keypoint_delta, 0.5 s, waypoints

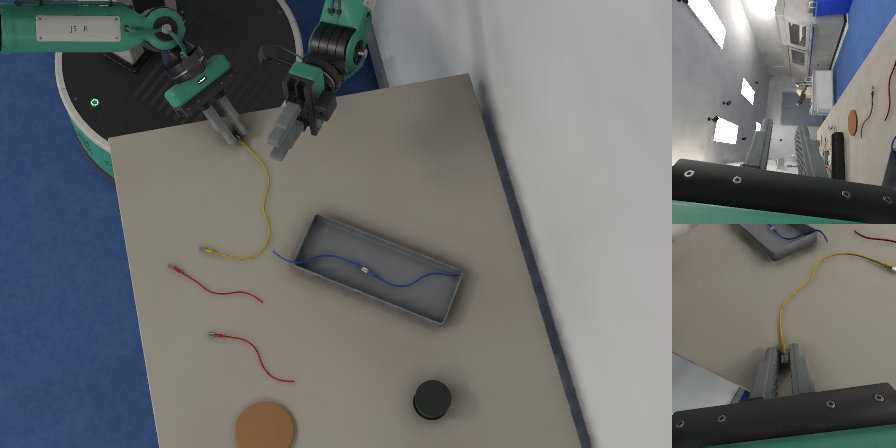R -104 1688 839, 57 56 -60, -73 0 -69, 13. L -28 1512 732, -43 -13 -89, 12 97 -20, 26. Camera 1703, 4 93 37, 100 -4 0

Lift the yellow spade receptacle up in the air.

R500483499490500491510500509 L501500500500500500501500500
